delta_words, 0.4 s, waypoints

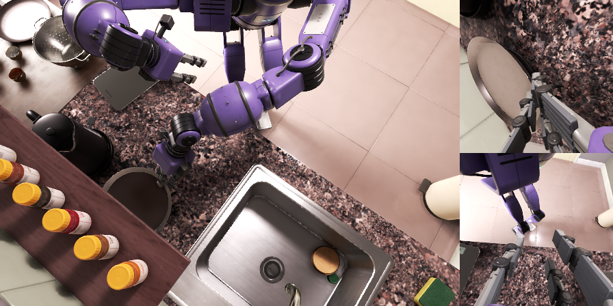R -116 702 471, 41 83 38, 72 -3 -69, 45. L -213 909 187, -40 84 -36, 66 54 52, 2. Camera 1888, 0 96 29, 100 0 0

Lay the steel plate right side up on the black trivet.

R away 1 L left 5 down 32 near 4 tipnear 7 cw 1 tipleft 2 close 2
